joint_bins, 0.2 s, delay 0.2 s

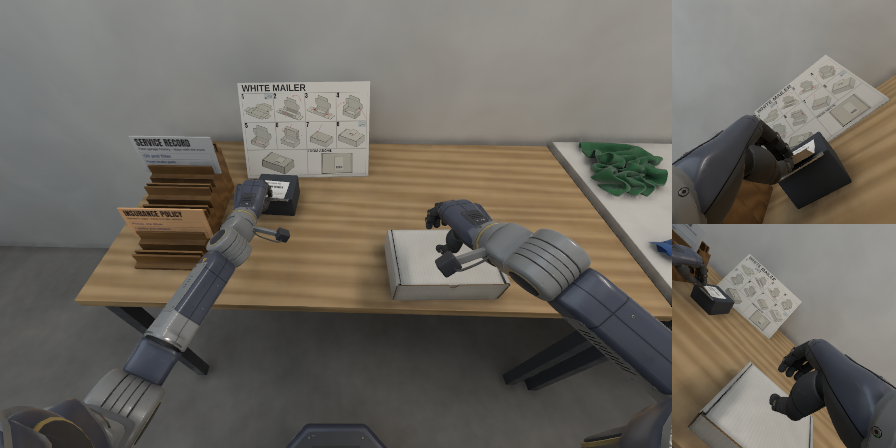R joints 78 60 -92 126 32 -57 37, 479 -204 983, 33 7 -94, 92 20 34, 35, tips 15 22 124, 21 72 125, 4 72 125, -12 72 122, -27 74 109. L joints 40 31 -62 74 -29 -16 57, 690 189 890, 70 -5 -71, -71 5 -70, 0, tips 15 -40 124, 20 -51 125, 4 -52 125, -12 -48 121, -28 -50 110. Torso joints 581. Base. Head 0 49. Camera 112 0 1439, 66 0 -75, 0 -100 0

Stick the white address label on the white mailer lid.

128 128 128 128 128 128 128 92 128 128 128 128 128 128 128 128 128 128 128 128 128 128 128 132 119 132 139 116 134 130 0 128 128 128 128 128 128 128 128 128 128 128 128 128 128 128 128 128 128 128 128 128
